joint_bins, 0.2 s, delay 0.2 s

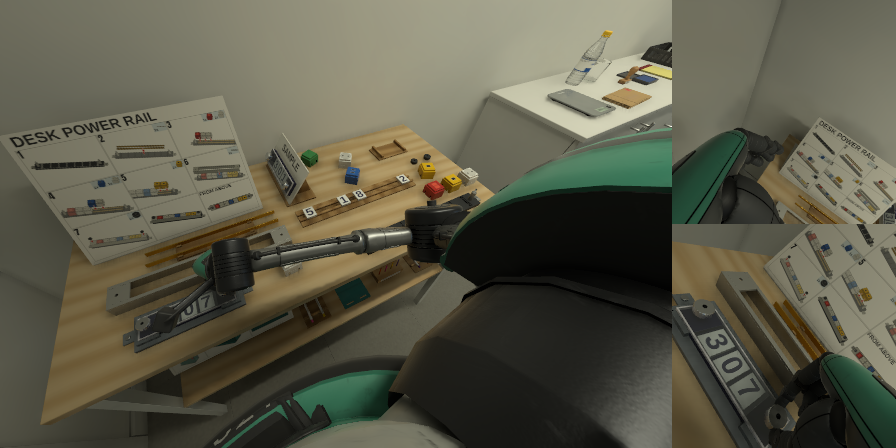R joints 40 29 -70 116 14 -79 58, 396 18 40, 1 0 -100, 95 30 1, 9, tips 11 30 125, 18 62 125, 6 45 69, -10 41 62, -21 41 55. L joints 73 112 -36 123 116 -63 81, 382 328 486, 34 -75 -57, -79 -55 25, 96, tips 15 12 123, 21 -106 124, 4 -106 125, -13 -107 122, -28 -104 102. Torso joints 336. Base. Head -34 49. Camera 83 -44 537, 51 -37 -78, -57 -82 2

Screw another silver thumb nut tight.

128 128 128 128 128 128 128 40 126 119 130 127 136 129 128 128 128 128 128 128 128 128 128 128 128 128 128 128 128 128 255 128 128 128 128 128 128 128 128 128 128 128 128 128 128 128 128 128 128 128 128 128
